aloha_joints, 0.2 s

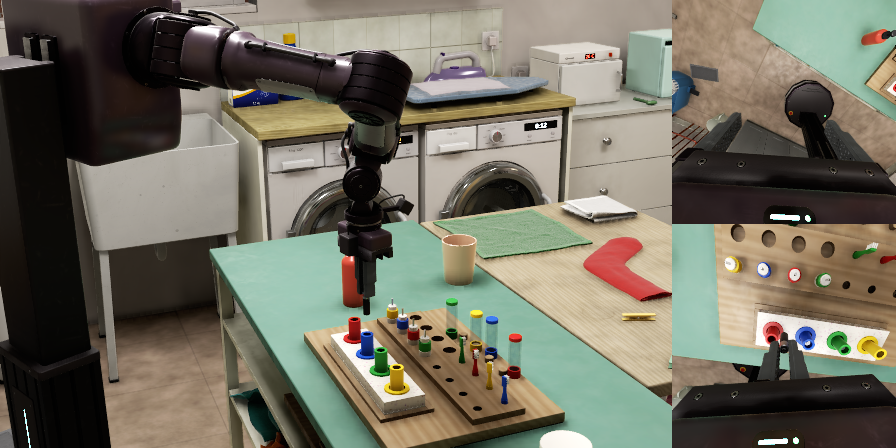R joints 73 66 -107 109 -61 -17 141, 374 -297 159, 1 0 -100, -19 -98 0, 11. L joints -2 135 22 124 -73 46 141, 369 299 534, 0 0 -100, 0 -100 0, 110. Torso joints 922. Base. Camera -718 -1385 809, 65 69 -32, 72 -69 -3
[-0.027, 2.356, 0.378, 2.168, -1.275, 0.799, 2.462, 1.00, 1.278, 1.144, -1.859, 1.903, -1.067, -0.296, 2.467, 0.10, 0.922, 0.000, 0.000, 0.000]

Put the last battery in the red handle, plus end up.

[-0.025, 2.358, 0.379, 2.167, -1.276, 0.802, 2.461, 1.00, 1.293, 1.090, -1.898, 1.928, -1.057, -0.318, 2.540, 0.00, 0.921, 0.000, 0.000, 0.000]
